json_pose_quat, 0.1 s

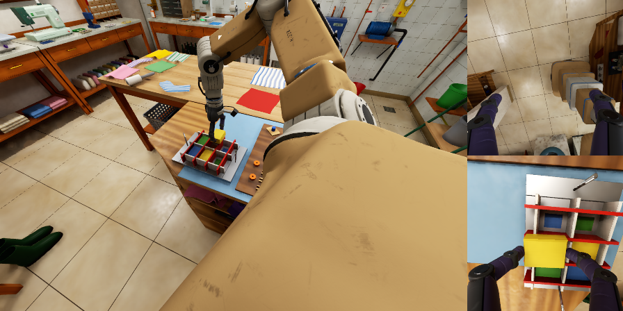R 366 -472 106, 0 -1 -100, -16 99 -1, 57, tips 0 -37 146, 0 37 146. L 331 336 340, 0 0 -100, 0 -100 0, 126, tips 0 75 146, 0 -74 147. Base. Head -60 50. Camera 56 -68 565, 32 -55 -77, -87 -50 0
{"right": {"position": [0.366, -0.472, 0.106], "rotation": [0.001, 0.081, -0.997, 0.005], "gripper": 0.057, "thumb": [0.000, -0.037, 0.146], "index": [0.000, 0.037, 0.146]}, "left": {"position": [0.331, 0.336, 0.340], "rotation": [0.001, -1.000, 0.000, 0.001], "gripper": 0.126, "thumb": [0.000, 0.075, 0.146], "index": [0.000, -0.074, 0.147]}, "base": [0.000, 0.000, 0.000], "head": [-1.045, 0.874]}

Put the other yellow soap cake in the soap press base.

{"right": {"position": [0.383, -0.458, 0.100], "rotation": [-0.003, 0.064, -0.998, 0.003], "gripper": 0.043, "thumb": [0.000, -0.022, 0.143], "index": [0.000, 0.016, 0.142]}, "left": {"rotation": [0.000, -1.000, 0.000, 0.001]}}
